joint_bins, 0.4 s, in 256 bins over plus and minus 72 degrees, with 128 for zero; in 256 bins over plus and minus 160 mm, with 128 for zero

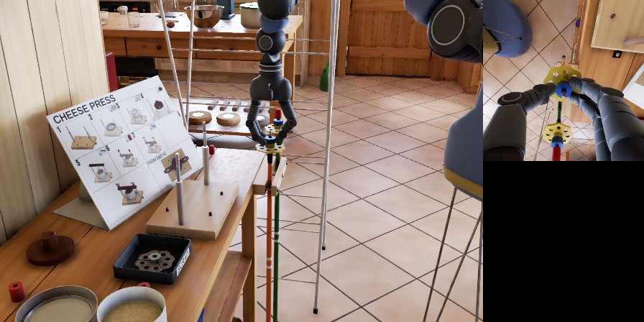R joints 14 120 -30 138 -60 8 166, 375 -575 132, -1 0 -100, 80 -61 0, 19, tips 0 -24 176, 15 18 178, -15 18 178. Torso joints 637. Base. Camera 1031 536 630, -42 -82 -40, -89 46 -1

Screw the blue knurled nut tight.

128 128 128 128 128 128 128 48 128 114 132 128 140 131 128 139 131 128 128 128 128
